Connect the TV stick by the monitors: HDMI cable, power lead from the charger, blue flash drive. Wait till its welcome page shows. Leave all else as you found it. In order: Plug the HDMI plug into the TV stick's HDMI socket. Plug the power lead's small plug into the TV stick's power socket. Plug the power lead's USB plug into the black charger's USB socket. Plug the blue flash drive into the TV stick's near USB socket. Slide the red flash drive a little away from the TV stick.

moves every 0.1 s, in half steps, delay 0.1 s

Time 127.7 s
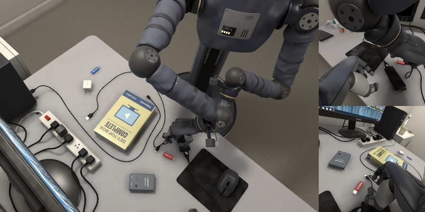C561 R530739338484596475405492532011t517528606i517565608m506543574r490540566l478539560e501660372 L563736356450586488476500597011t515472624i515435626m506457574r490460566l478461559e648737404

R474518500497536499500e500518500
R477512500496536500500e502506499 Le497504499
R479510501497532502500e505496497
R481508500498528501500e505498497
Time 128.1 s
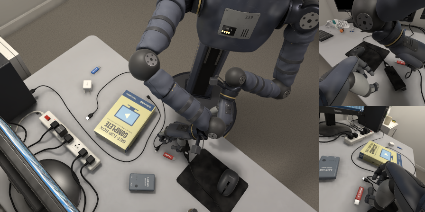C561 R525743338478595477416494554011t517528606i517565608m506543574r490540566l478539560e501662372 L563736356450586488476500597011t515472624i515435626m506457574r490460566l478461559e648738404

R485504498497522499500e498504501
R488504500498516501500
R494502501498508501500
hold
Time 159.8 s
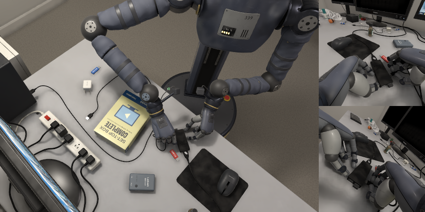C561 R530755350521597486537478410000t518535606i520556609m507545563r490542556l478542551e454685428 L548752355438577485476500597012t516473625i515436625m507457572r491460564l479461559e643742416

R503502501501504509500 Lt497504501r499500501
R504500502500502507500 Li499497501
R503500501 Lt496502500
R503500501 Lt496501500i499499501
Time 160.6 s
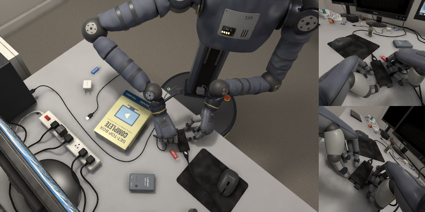C561 R531755350517597485537480409000t518535606i520556609m507545563r490542556l478542551e455686427 L548752355438577485476500597016t515476625i515432626m507457574r490460566l479461560e643742416

R503502498500502500500 Lt498498499i500503499
R503502498500510500500 Lt500492498i501509498m500500499r500499499l500500499
R504500500500516500500 Lt501487497i502513497m500500497r500500497l501500497
R507498500497516499500e513550525 Lt501487497i502514496
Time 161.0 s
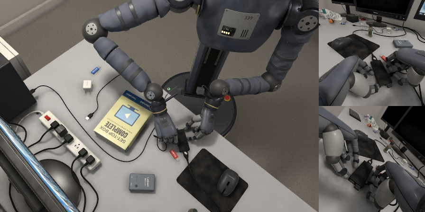C561 R531755350516598484532480407000t518535606i520556609m507545563r490542556l478542551e455688427 L548752356438577485476500597011t516473624i515437625m507457574r490460565l479461559e643742416

R508500502496514498500e523582552 Lt500489497m500500497r500500497l501500497
R508500505496514498500e537600567 L499504498499498498500t499495499i500502500m500500497r500500497l501500497
R503500505494516499500e555610576 Lt499501501i499496502m500500497
R500500504492514498500e582624593 Lt499504501i499494502m500500497r500499497l500500498
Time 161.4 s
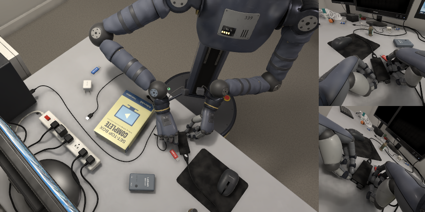C561 R532755350515597481523478405000t517535607i520556609m507545563r490542556l478542551e460702436 L548753356439578485476500597000t517464622i517447622m507456570r490460562l479461556e643742417

R498502504489512497500e608626600 Lt499505501i499494501m500500497l500499498
R492506505493508500500e611602584 Lt498509502i498490502m499500503r500500504l500501503
R492506503505498504500e555544524 Lt498510503i499489502l500501504
R496504498519490507500 Lt498510503i499489502
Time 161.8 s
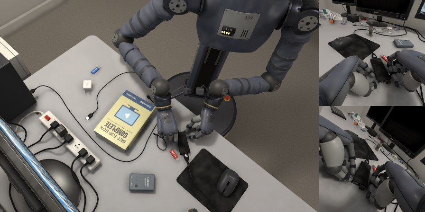C561 R532755351515596475515473405000t517535607i520556609m507545563r490542556l478542551e481727455 L548753356439578484476500597005t516468623i516439624m506457569r490460562l479461556e643742417

R500502496526496507500e478484443 Li499492501m500500502r500500502l500500502
R501500497522504505500e484486451 Lt497506501m500500502r500500502
R501500502503504501500 Lm500500502l500500502
R501500502486498497500 Lt496505500i499498500m500500502
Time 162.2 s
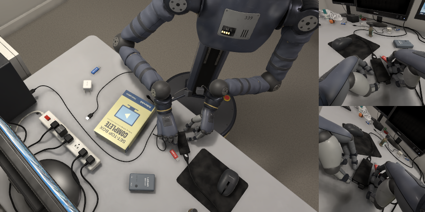C561 R531755351511599489518487402000t518535607i520556609m507545563r490542556l478542551e478725447 L548752355439577484476500597014t517473625i515432626m506456572r490460565l478461559e643742417

R499500503486498497500 Lt496504500i499499501
Lt497499500i499501500
Lt499492498i501507498m500500499r500499499l501499499
Lt500486497i502512497m500500497r500500497l501499497
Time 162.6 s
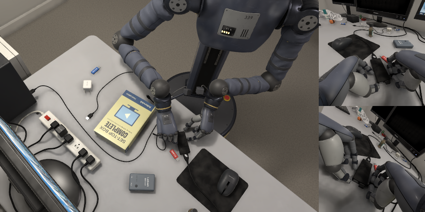C561 R531755351513598482518480404000t518535607i520556609m507545563r490542556l478542551e477724450 L548752355439577484476500597015t516474625i515432626m506457574r490460566l478461560e643742417

Lt500486496i502512497
Lm500500497r500500497l501500497
Lt497510502i498493502m500500502r500500502l500500502
Lt497514503r500500502l500500502
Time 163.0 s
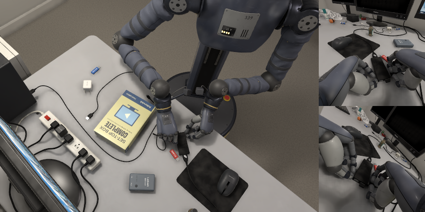C561 R531755351513598482518480404000t518535607i520556609m507545563r490542556l478542551e477724450 L548753356439578485476500597000t517460621i517444623m506457570r490460562l479460556e643742417

Rt501508496i501491495 Lt496516503i498491502
R499500498504494500500t501509496 Lt497512502i499493501m500500502r500500502l500500501
R495500496511488503500 Li499494501
R494498494512486504500 Lt496507501i499496501
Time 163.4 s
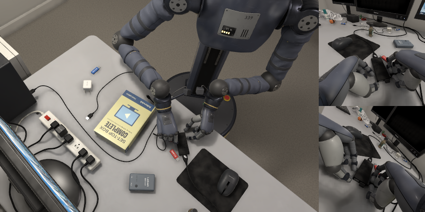C561 R531755351513598485521482404000t518535607i520556609m507545563r490542556l478542551e475723447 L548752355439577484475500597012t517473624i515435625m506457574r490460565l479461559e643742417

R494500494509488504500e475476468 Li499497501
R497500495506492501500i500491494e482480478
Lt495504501
Lt495503501
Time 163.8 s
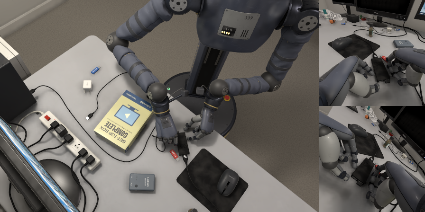C561 R530755350512599492529489405000t518535607i520556609m507545563r490542556l478542551e472719443 L548752355439577484475500597015t516475625i515434626m506457574r490460566l479461559e643742416

Lt495502500i499499500
Lt496499500i500502500
R501500497 L503504501t498493499i500506500
R502498496500498500500e492492491 L508498502i501507500
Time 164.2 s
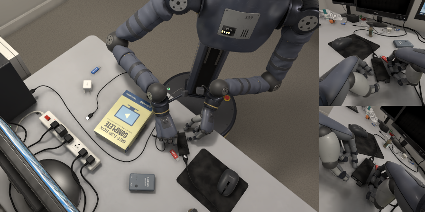C561 R530755350512599492529489405001t517535608i519555608m507545563r490542556l478542551e472719443 L548752355439577484475500597015t516475625i515433626m506457574r490460566l479461559e643742416

R504498495e489486486 L510496494500504500500t499493499i501507499
R503498493498498501500e490488488 L508496486500510500500t500495500i501507500
R503498493e494492490 L505498482500512500500t501496500i501506500
R502500496500498500500e499498494 L503500482500510500500t500496500i500505500
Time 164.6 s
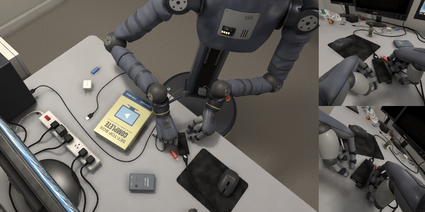C561 R531755349512599491530488405001t517534608i519555607m507545563r490542556l478542551e470717440 L550752354438578487480500598002t515466625i516442626m506457574r490460566l479461559e646741413

R503500498t501511493i501493497e502500496 L500502488500506500500t500495500i501506500
R503498498 L497502495t500495500
L497502499t500495500
L496502500t500498499
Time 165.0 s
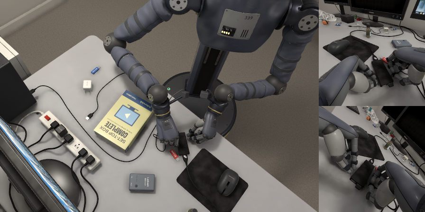C561 R531755348512599492531488406001t518534609i519554607m507545563r490542556l478542551e470717439 L550752352438578490484500599000t515462625i517448626m506457574r490460566l479461559e647741412

L496502500t500494498i500507498m500500498r500500498l500500499
L497500499t501489496i502512496m500500497r500500497l500500497
L497500499t500493498i501509497m500500497r500500497l501500497
Lt500495499i500505499m500500497r500500497
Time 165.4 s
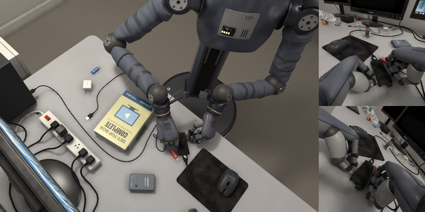C561 R532755348512599492531488406001t517534609i519554607m507545563r490542556l478542551e470717439 L549752352438578490484500599000t515460624i517450625m506457572r490460564l478461557e646741412

Li500503499m500500497r500500497l500500498
Lm500500497r500499498l500499498
Lt500496498
R499500498507504500500t501512492i501494498
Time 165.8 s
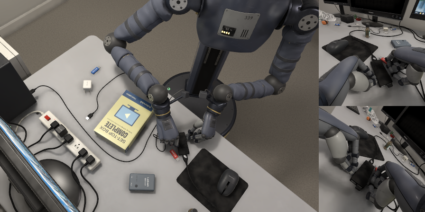C561 R532755348512599491531488406001t517534609i519554607m507545563r490542556l478542551e470717439 L549752352438578490484500599000t515460625i517448626m506457568r490460561l479460555e646741412

R498502497518512498500
R498502497525518498500
R499500498527520502500
R501500497525518503500t501510495i501490494
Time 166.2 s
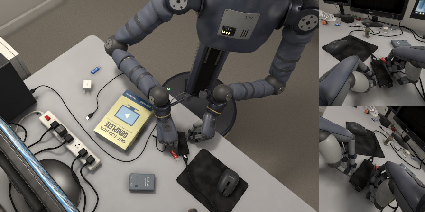C561 R531755348512599504521502402000t517536607i519556610m507545563r490542556l478542551e473718433 L549752352438578490484500599000t515460624i517449626m506457568r490459561l479460555e646741412

R500500496524518501500
R499502498524520501500
R499502498524518501500 Li501504499
R501500497517512501500
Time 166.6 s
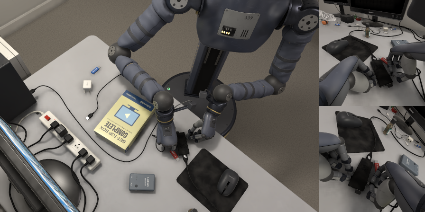C561 R531755348513597521507520402000t517536607i518556610m507545563r490542556l478542551e477719425 L549752352438578490484500599000t515460624i517449626m506457568r490459561l479460555e646741412

R502500499
Li501503499
R498500501500500500500 Lt500496499
hold
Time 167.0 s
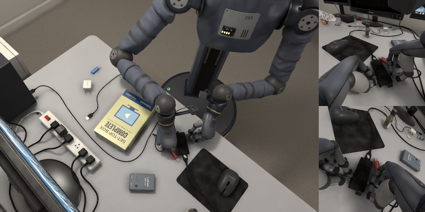C561 R531755348514596526503525403000t517535607i518556610m507545563r490542556l478542551e477719424 L549752352438578490484500599000t515460624i517449625m506457568r490459561l479460555e646741412

Lt500497499
Li500501499m500500501l500500501
Lr499500501
Lt500497499i500500499m500500502l500501501
Lr500500501l500501501
Li500499500r500500501
Lm500500501
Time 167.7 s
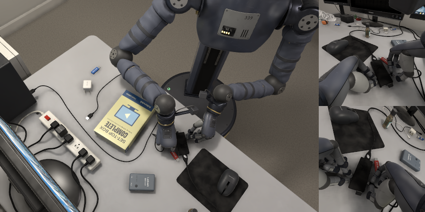C561 R531755348514596526503525403000t517535607i518556610m507545563r490542556l478542551e477719424 L549752352438578490484500599000t515462624i518451625m506457571r490460562l478460556e646741412

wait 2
Lt500497498
hold
Lt500496498
Li500500499m500500499r500499499
R500498500492494498500 Lm500500498l501500499
R501498502480486498500e489502531 Li500499500
R499500503477484498500 Lr500500499
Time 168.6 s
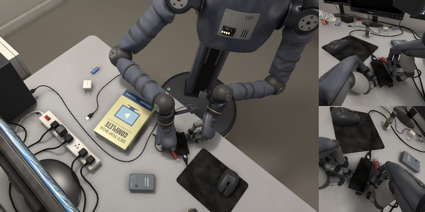C561 R531755348513597520508519402000t517535607i518556610m507545563r490542556l478542551e476719427 L549752352438578490484500599000t515462624i518451625m506457569r490459561l479460556e646741412

R501500502480486498500
R500498500483488499500
R501500502484488501500 Lt500496499
R501500502484486501500 Ll500499500
